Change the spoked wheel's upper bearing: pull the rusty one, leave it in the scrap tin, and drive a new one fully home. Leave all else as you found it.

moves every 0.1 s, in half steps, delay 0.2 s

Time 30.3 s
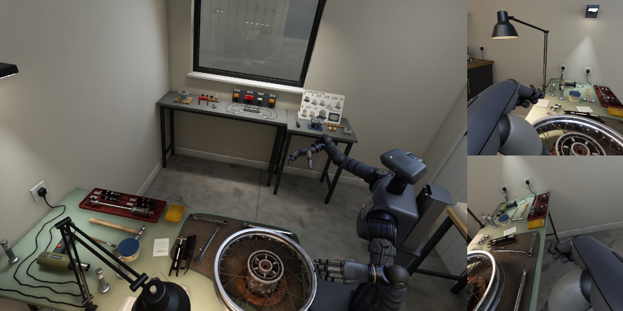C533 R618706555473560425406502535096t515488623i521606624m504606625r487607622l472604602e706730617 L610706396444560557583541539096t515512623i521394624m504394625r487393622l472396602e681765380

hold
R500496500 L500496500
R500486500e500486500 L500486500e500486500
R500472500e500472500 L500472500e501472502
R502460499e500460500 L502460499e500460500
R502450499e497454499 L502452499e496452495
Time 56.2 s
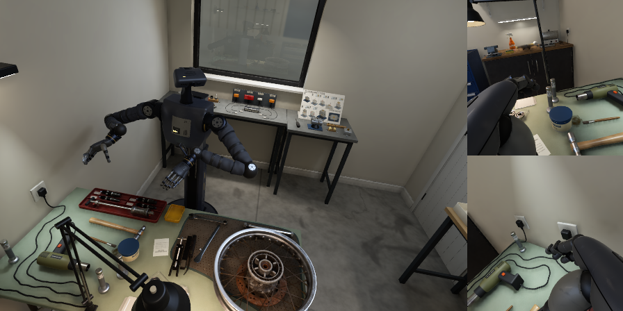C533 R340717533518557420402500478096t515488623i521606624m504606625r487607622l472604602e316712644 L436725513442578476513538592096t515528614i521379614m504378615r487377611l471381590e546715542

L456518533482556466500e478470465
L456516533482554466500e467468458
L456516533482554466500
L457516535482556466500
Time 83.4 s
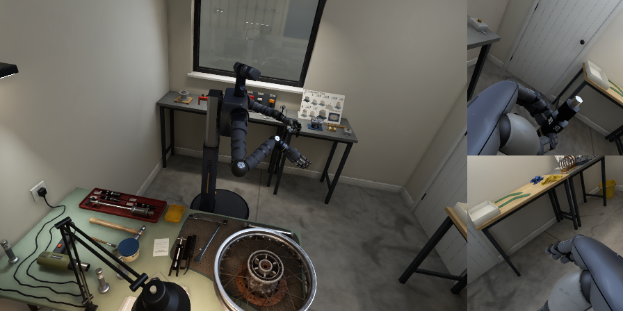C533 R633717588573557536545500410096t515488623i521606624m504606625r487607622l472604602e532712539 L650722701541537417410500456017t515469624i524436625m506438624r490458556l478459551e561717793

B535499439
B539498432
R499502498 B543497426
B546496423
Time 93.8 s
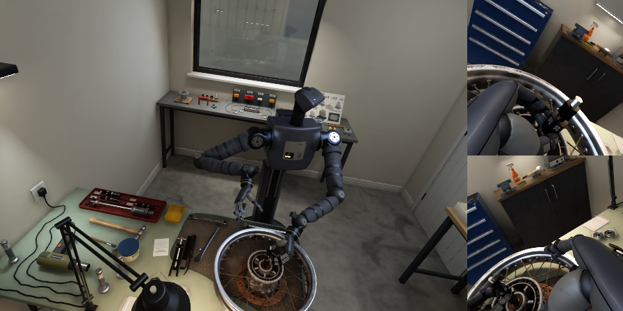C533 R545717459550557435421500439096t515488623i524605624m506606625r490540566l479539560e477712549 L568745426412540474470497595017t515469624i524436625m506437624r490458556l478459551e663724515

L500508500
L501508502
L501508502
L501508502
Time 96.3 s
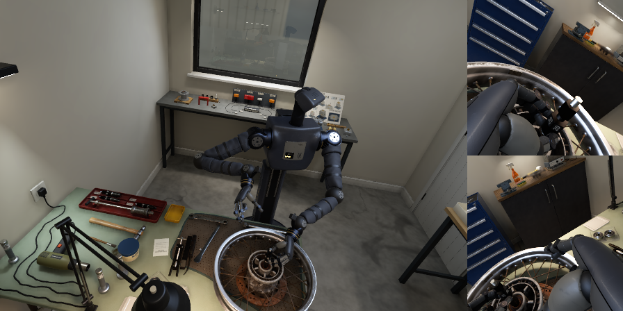C533 R545717459550557435421500439096t515488623i524605624m506606625r490540566l479539560e477712549 L568747426412540474470497595017t515469624i524436625m506437624r490458556l478459551e663726515

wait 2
L501502502
L501506502e503496497
L501508502e503494495
L502508499t504469486i498515494m499515492e503494497
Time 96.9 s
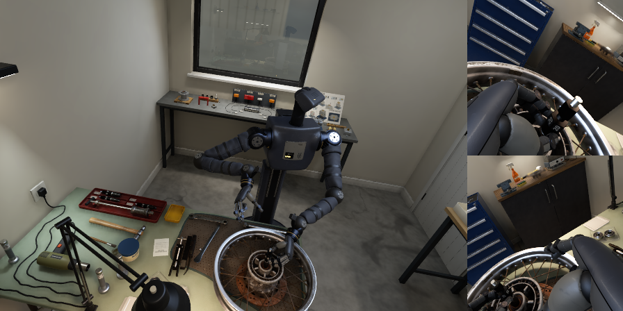C533 R545717459550557435421500439096t515488623i524605624m506606625r490540566l479539560e477712549 L568748426412540474470497595017t515469624i524436625m506437624r490458556l478459551e662726516

L501510502e501496497
L501508502
hold
hold
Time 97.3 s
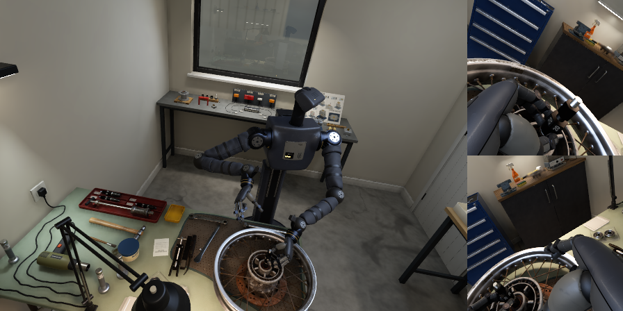C533 R545717459550557435421500439096t515488623i524605624m506606625r490540566l479539560e477712549 L568750426412540474470497595017t515469623i524436625m505437624r490458556l478459551e663725515

L502504499
hold
hold
R501492497503498501500t500504501i500493501m500496500
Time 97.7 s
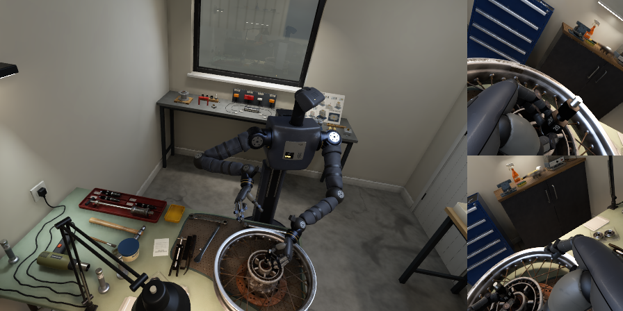C533 R545717459550557435421500439096t515488623i524605624m506606625r490540566l479539560e477712550 L568750426412540474470497595017t515469623i524436625m505437624r490458556l478459551e663725515

R501484497508496506500t500512501i500485501m500488500
R502480493517488513500t500511501i500486501m500488500
R504478488528480522500t500513500i500489500m500488500
R507482483542472530500t500512500i500489500m500488500e520484426
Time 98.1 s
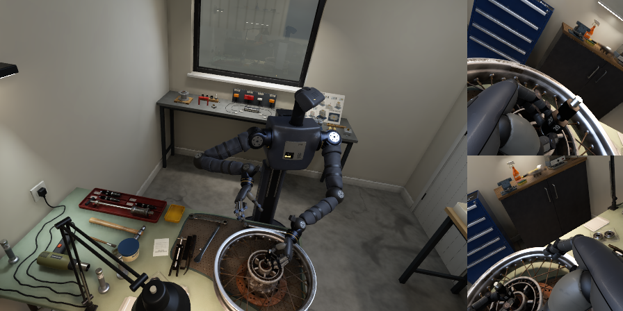C533 R545715459550560437422500438092t515492624i524598626m506602625r490540566l479539560e477711548 L568750426412540474470497595017t515469623i524436625m505437624r490458556l478459551e663725515

R510490480550466536500t500513500i500489500m500488500e539492407
R513496477556460541500t500513500i500489500m500488500e551490394
R515498476557454544500t500512500i500490500m501488500e564478388
R519498475551448544500t500509500i500495500m501493500e553452405
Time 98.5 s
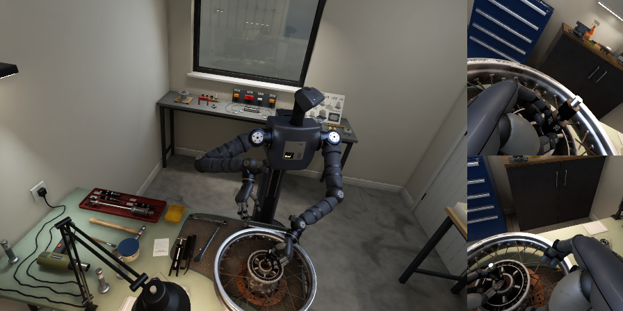C533 R546713457544584468435505424061t515508624i524582626m506586625r490540566l479539560e482707532 L568750426412540474470497595017t515469623i524436625m505437624r490458556l478459551e663725515

R519500475540442537500t500502500i500496500m500495500e532432432
R518504473526434527500t500502500m500497500e518450460
R518508471514424516500t500504499i500496499m500497499r500500499l500500499e517476475
R522510470504418507500t500501500i500499500m500499500l501500500
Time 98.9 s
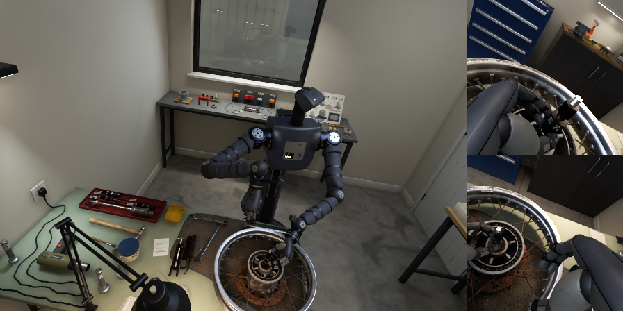C533 R549714453516597517464522409040t515520624i524574626m507575625r490540566l479539560e492697512 L568750426412540474470497595017t515469623i524436625m505437624r490458556l478459551e663725515

R523510469501414502500t500501500i500501500
R522510470497410499500
R522510472497410499500i500501500
R522512472497412499500
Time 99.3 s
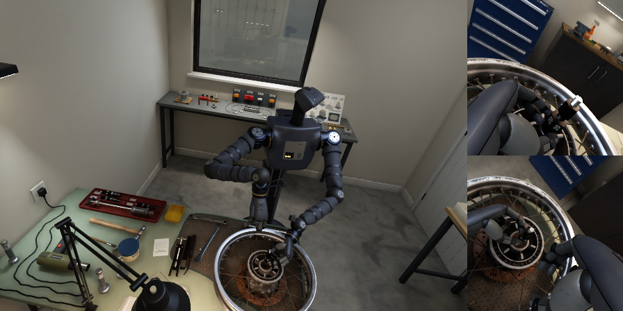C533 R552716447494596527521527406036t515521624i524572625m506573625r490540566l479539559e496695507 L568750426412540474470497595017t515469623i524436625m505437624r490458556l478459551e663725515

R522512472498412501500
R520512472500410500500
R520510472500410500500
R520510472498410501500
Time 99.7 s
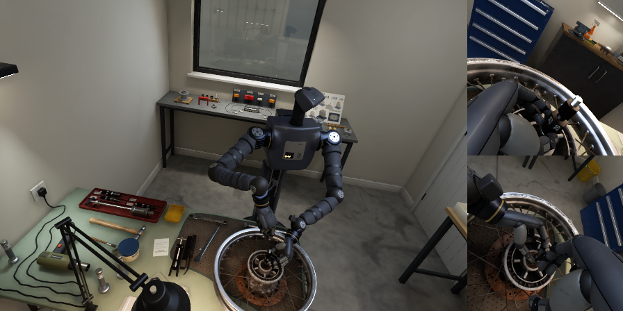C533 R557718440480597516576526440037t515521624i524573625m506573625r490540566l479539559e503695502 L568750426412540474470497595017t515469623i524436625m505437624r490458556l478459551e663725515

R520512472498410501500
R518512473500412500500
R518510473500412500500
R517508475499420498500
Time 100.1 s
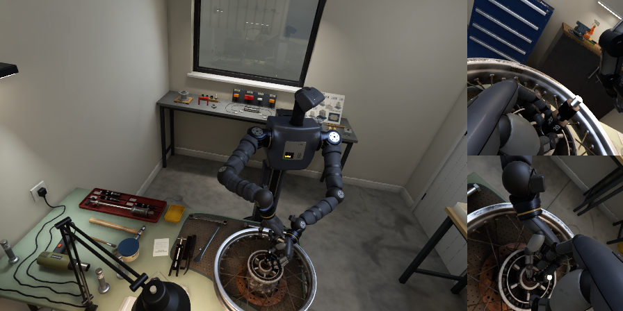C533 R561721433474597500596526502037t515521624i524573625m506573625r490540566l479539559e515693494 L568750426412540474470497595017t515469623i524436625m505437624r490458556l478459551e663725515

R514508479497430499500
R509506482498448501500
R505504490500468500500
R503502495500484500500
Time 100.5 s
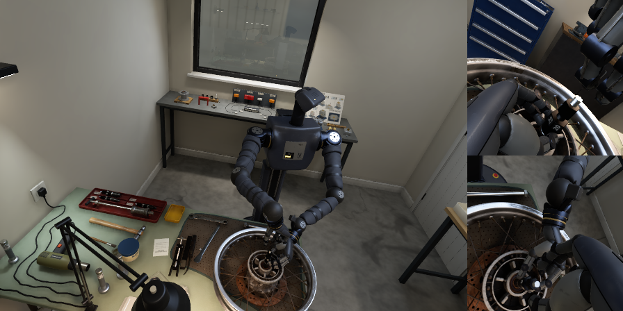C533 R564723428479597487582525552037t515521624i524573625m506573625r490540566l479539559e531687488 L568750426412540474470497595017t515469623i524436625m505437624r490458556l478459551e663725515

hold
hold
Lt502469486i497516494
hold
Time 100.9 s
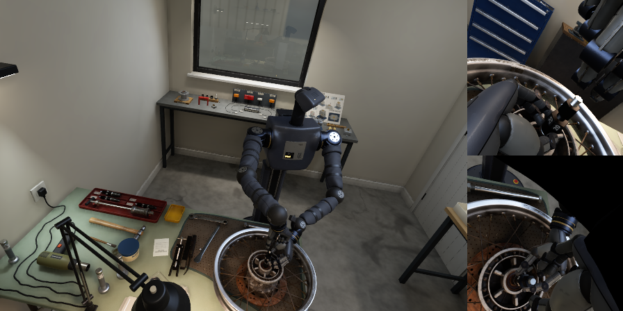C533 R566723426482597482568525568037t515521624i524573625m506573625r490540566l479539559e536684487 L568750426412540474470497595017t515469623i524436625m505437624r490458556l478459551e663725515

R500506500
R500510500
R499518498
R499528498
R502538499
